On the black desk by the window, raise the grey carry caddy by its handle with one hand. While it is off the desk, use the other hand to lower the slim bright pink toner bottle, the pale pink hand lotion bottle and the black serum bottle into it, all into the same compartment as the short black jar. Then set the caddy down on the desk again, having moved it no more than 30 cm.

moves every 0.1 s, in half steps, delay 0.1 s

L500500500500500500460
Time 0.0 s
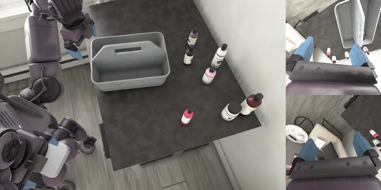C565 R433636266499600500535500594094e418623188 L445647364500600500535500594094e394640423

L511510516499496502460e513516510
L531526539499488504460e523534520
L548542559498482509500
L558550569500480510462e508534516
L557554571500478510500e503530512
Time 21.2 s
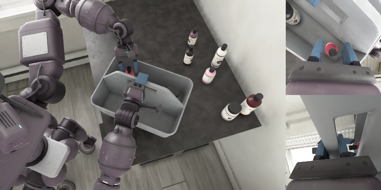C565 R495685355533501595499600500025e450708233 L479700370509580440401500485052e394661431

hold
L501482508
L503450520
L520426530502494501500
L548422539505484504500e533488500
L578438539508474506500e558484496
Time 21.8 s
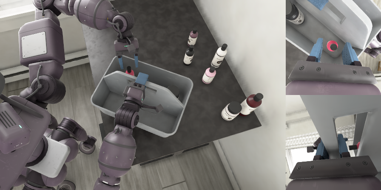C565 R495685355533500595499600500025e450708233 L480692373510580441401500484052e394660431

L599462535508470506500
L611484529508468506500
L615498524508466506500
Re500492497 L615508524508464503500
L615518520508464503500
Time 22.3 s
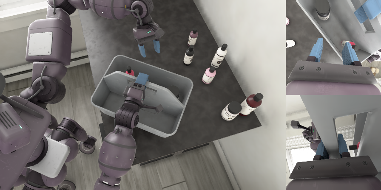C565 R495685355533501595499600500025e450708233 L507683383520585451410496456052e417654428

L615526517508466503500
L616532515506466502500
L614536516506464499500
L610540513506464499500
L609542512506464499500
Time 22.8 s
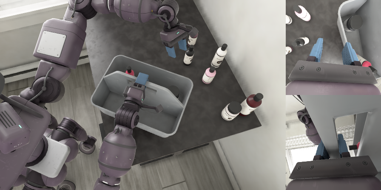C565 R495685355533501595499600500025e450708233 L536690387531588463428497431052e439657422

L610548511504464498500
L608552509502464497500
L604556509502464497500
L600562508502466497500e573536453
L594568506501466496500
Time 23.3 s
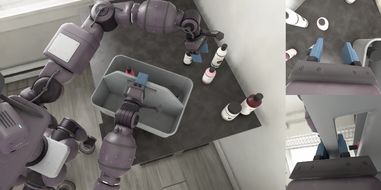C565 R495685355533501595499600500025e450708233 L563703390541588476452499412052e460667411

L579564502502472494500
L554560501502484497500
L532544501
hold
L503506500
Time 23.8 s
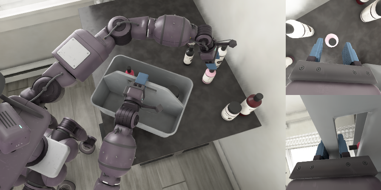C565 R495685355533501595499600500025e450708233 L578717391546587484466500406052e470674403

hold
hold
L505526496
L512550494
L513558492503500500500
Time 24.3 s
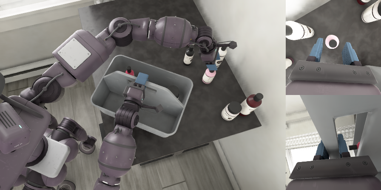C565 R495685355533500595499600500025e450708233 L579719390546587484466500406052e471675402

L511544496
L504522498
hold
hold
L500500497
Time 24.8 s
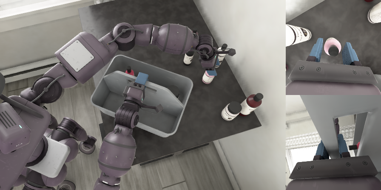C565 R495685355532500595499600500025e450708233 L581728390546587485466502406052e473679400

hold
hold
L498498499500500500470
hold
hold
L499498502
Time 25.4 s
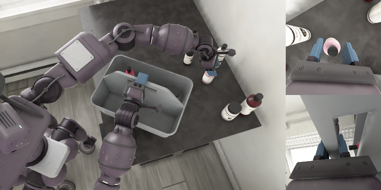C565 R495685355533500595499600500025e450708233 L581728389546587485466502406050e473679400

hold
hold
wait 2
L498482499500502500496
L495454496500508500500
L489424494498518499500
